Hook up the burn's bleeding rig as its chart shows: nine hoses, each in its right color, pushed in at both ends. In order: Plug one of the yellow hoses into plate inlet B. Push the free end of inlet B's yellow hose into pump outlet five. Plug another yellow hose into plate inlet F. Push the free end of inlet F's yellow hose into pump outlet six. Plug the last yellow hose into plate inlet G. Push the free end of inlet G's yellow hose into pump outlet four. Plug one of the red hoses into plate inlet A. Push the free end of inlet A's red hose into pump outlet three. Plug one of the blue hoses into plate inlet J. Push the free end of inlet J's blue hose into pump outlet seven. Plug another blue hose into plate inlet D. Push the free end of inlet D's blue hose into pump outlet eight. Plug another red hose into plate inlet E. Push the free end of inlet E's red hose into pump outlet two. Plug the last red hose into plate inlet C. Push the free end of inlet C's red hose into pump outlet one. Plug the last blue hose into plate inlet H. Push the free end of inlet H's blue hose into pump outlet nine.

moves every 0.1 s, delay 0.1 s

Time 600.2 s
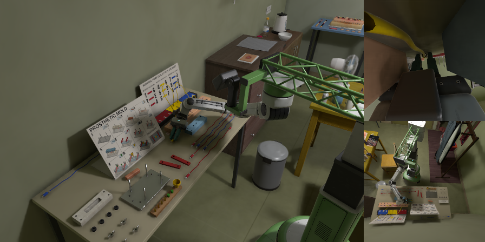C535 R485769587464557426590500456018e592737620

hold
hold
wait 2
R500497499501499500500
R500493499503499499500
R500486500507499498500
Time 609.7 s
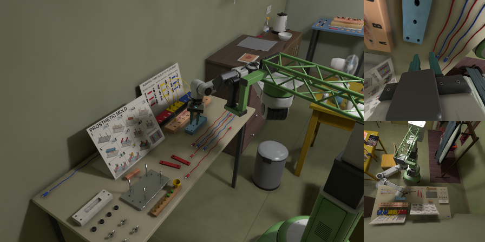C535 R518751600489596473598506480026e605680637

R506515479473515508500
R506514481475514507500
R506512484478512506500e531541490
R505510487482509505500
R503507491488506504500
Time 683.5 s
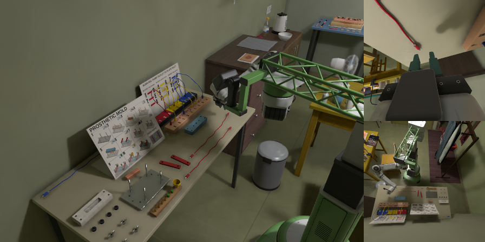C535 R569755655526586543422492562027e629665634

R507508488513489488500
R505506491509492491500
R503504494506495495500
R501502497503497498500
hold
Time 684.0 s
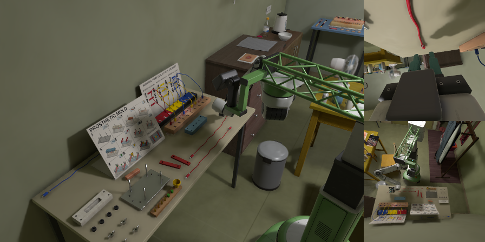C535 R573760648531566569409499542027e618671636

R500500500
hold
R501500501500501500496
R502502503
R504504506
R506507512499500499500
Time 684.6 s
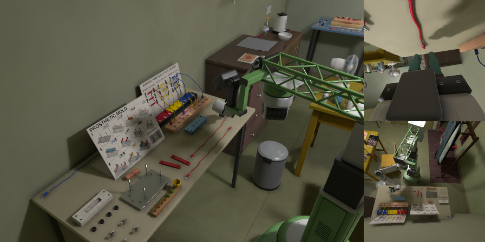C535 R574761649531564570409499541027e618671636

R508509517
R509511518500501500500
R509512516
R506512511
R504511507
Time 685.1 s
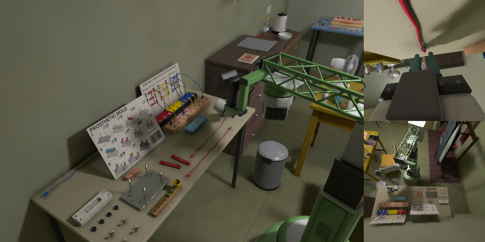C535 R578766657532564569409500542023e622674636

R502508504
R501505501e505508501
Re504508500
R500500500
hold
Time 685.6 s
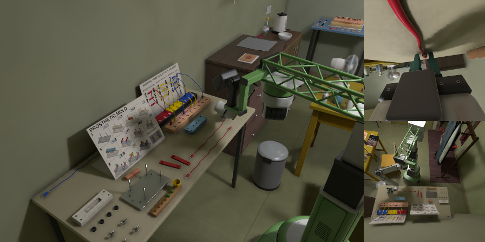C535 R579770659532564569409500542023e624678637

R500500500500500500478
R500500500
hold
hold
hold
hold
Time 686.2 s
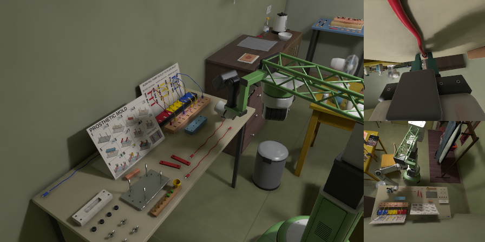C535 R579770659533564569409501542018e624678636

hold
hold
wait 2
R499496500499500501500
R497492500498501501500
R493488500496504503500
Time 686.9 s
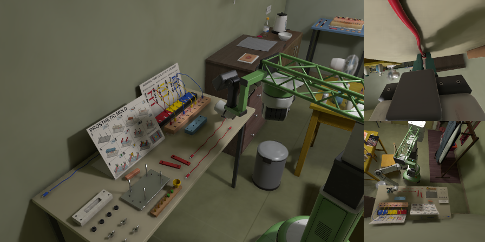C535 R579769659532565569409500542011e624677636

R488485500494507506500
R481481500491511509500
R475479500487514512500
R470478500484517515500
R467478500482519517500
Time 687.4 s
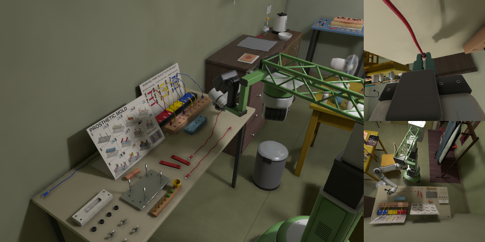C535 R570761659532578554417496556011e625672635

R465480501481519518500e501498500
R465481501482519519500
R466484501484519520500
R468488501485519521500
R469492501488519523500
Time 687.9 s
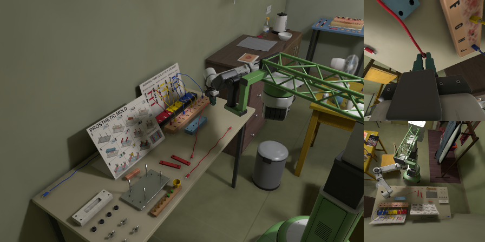C535 R550750659511599512448495585011e626673636

R469495500491520524500e513520500
R469498500493520525500e518523498
R469501499494519525500
R471503499495519525500
R471503499496519525500
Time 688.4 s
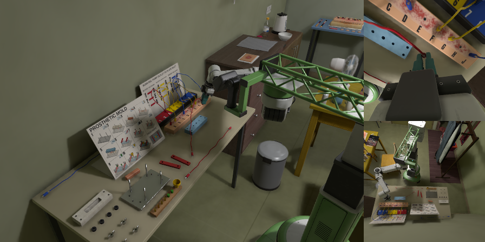C535 R533748659468595500486495599011e634685635

R470506499497516522500
R471508499498513518500
R472510500499510513500
R474510501499507509500e489524497
R478510502499504505500e487513499
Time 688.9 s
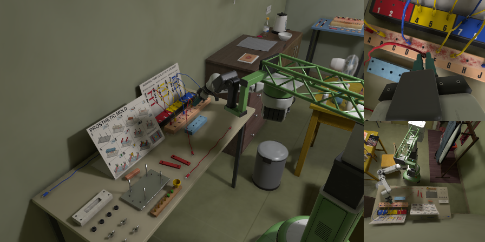C535 R519751659440580508511499599011e637705633

R483509502
R488507501
R493503501
R497501501
hold
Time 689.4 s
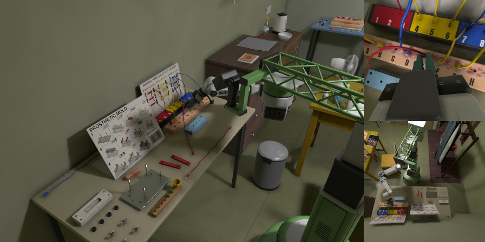C535 R510756660437577509515500599011e630709633

hold
hold
R500501498500500501500
R499503498
R499506498
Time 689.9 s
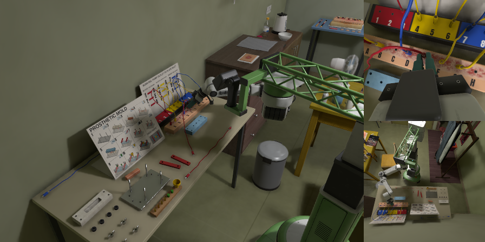C535 R510756660437577509515500599011e630710633

R500507498
R500506499
R500504500
hold
hold
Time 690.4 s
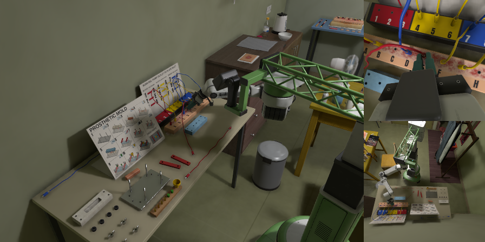C535 R509758660436576509515500599011e630712632

R501501500
R501499500
hold
R501500499
R501502499
R501503500
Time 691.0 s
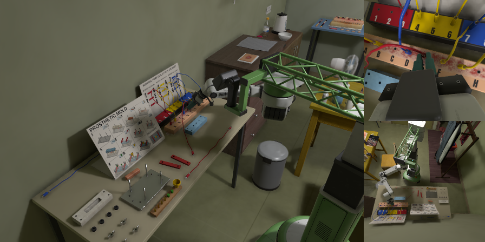C535 R510758660437577509515500599011e630712632

R500503500
hold
hold
hold
R501508499500500498500
R501514498499500497500
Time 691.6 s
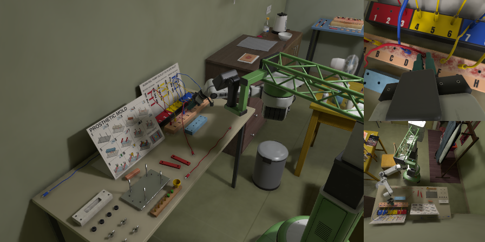C535 R510759660436576509515500599011e631712632

R501517497498500497500
R501520496498500496500
R501522496
R502521496497500495500
Re494499502
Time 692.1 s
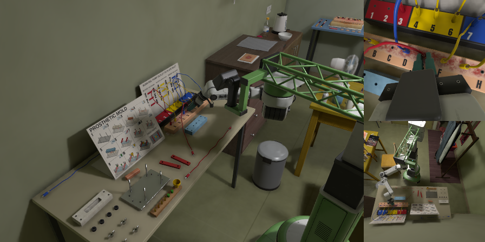C535 R510761660436576510515500599011e630714631

hold
R501514497499500496500
R500508498499500497500
R500502498500499498500
R500497499500499499500
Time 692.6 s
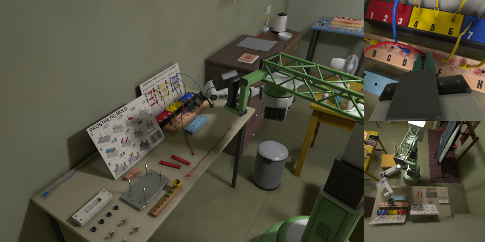C535 R510761660436576510516500599011e631714632

R500496499
R500496499500500500500
hold
hold
R500497499500500501515
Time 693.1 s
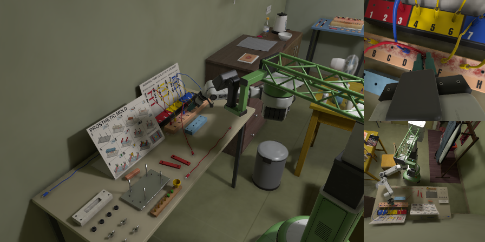C535 R510761660437577510515500599011e630713632

R501497499
R504495499
R508492498
R513490495499501499500
R515488491498503497500
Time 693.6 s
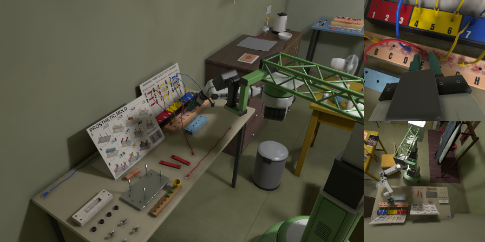C535 R512759659437577510516500599026e632713632

R516484483497506495500e510486501
R515482475496510492500e505482503
R511482465493515489500e494481506
R505482457491519486500e478477510
R500483450490522483500e462473512
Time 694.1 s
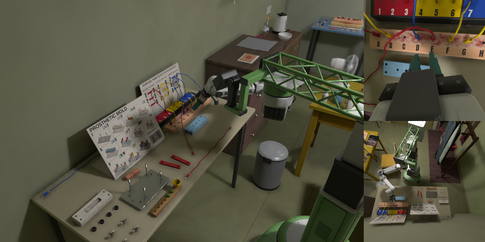C535 R519751648448584513531504595026e635706633

R496484446489523481500e448471511
R495487445488524481500e444473508
R495490445486523481500e443479503
R494495446483521482500e448487499
R494501447481519483500e454495496
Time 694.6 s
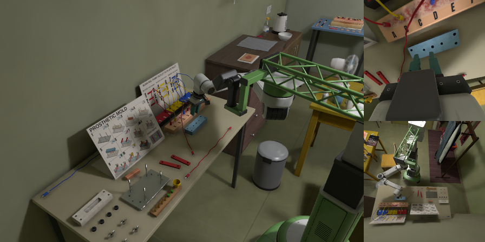C535 R518743617488599505572505569026e611693637

R494509448478517484500
R494514450475516486500
R495518452474515487500
R495520453473514488500
R495521455474513488500
